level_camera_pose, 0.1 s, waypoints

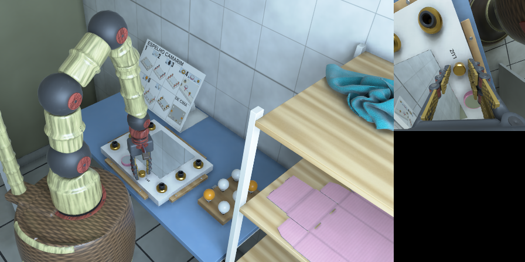R -166 1252 1164, 0 100 1, -92 1 -39, 40. Base. Camera 1307, 3 66 75, 100 -5 0
R459813541500600501408501461040 B500500500

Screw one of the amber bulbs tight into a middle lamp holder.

R459812541500600501407501463040
